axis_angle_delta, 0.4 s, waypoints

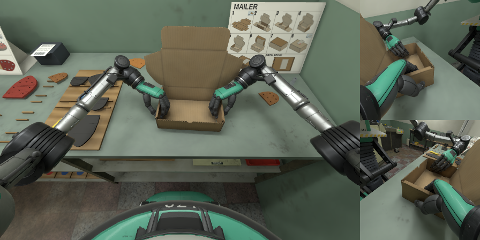R 440 -162 27, -45 8 -89, -7 99 13, 1, tips 20 43 123, 16 60 125, 3 59 124, -12 56 120, -29 56 109. L 436 86 36, -49 -15 -86, 7 98 -21, 4, tips 17 -40 122, 21 -59 124, 4 -58 124, -12 -59 121, -27 -61 108. Base. Head 0 50. Camera 116 2 480, 56 0 -83, 0 -100 0

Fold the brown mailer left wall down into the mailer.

right position: -0.3 -0.2 -1.6; rotation: -0.12 0.95 -0.28 4.0; gripper: 0.0; thumb: 0.1 3.3 -2.0; index: 0.4 -2.3 -0.9; middle: 0.1 -0.8 -0.4; ring: 0.0 -0.3 -0.1; little: 0.1 0.0 0.0
left position: 0.1 -0.4 -2.1; rotation: 0.22 0.80 0.56 1.4; gripper: 0.0; thumb: 0.0 -0.5 -0.2; index: 0.0 0.5 -0.1; middle: 0.0 0.1 0.0; ring: 0.0 0.0 0.0; little: 0.0 0.0 0.1
base: 0.0 0.0 0.0
head: -0.1 0.0
